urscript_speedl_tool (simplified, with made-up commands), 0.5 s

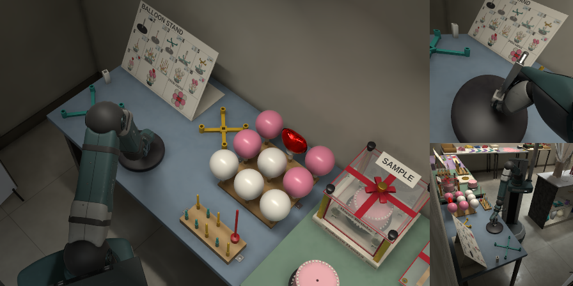R -262 1557 1088, -28 94 18, 52 -1 85, 7, tips 16 31 124, 16 62 125, 7 45 63. Base. Camera 1597, 1 82 58, 100 -1 0

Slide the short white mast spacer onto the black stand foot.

speedl(in_tool([0.006, 0.000, -0.017, 0.00, 0.00, 0.00]), a=5)
rq_move(206)
set_thumb([-0.004, -0.069, 0.018])
set_index([-0.007, 0.064, 0.019])
set_middle([0.000, 0.000, 0.004])
set_base([0.000, 0.000, 0.000])
